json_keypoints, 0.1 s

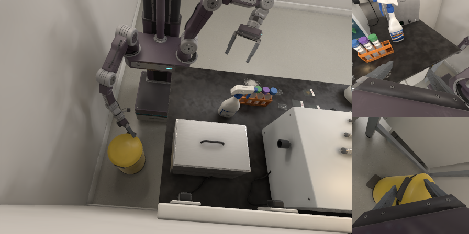R 493 -151 379, 48 52 -70, 52 47 71, 87. L 231 434 1003, 67 -30 -68, -57 -79 -22, 110. Camera 968 102 1716, -44 4 -90, -7 99 8
{"right": {"points": [434.5, -213.5, 463.1, 464.8, -175.6, 341.1, 520.4, -125.5, 417.1]}, "left": {"points": [150.9, 469.5, 1085.1, 194.3, 382.5, 989.3, 268.3, 485.7, 1017.4]}}

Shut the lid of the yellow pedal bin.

{"right": {"points": [434.3, -212.6, 458.2, 464.9, -175.4, 336.2, 518.6, -123.5, 411.6]}, "left": {"points": [151.2, 469.7, 1084.9, 194.6, 382.7, 989.1, 268.6, 485.9, 1017.2]}}
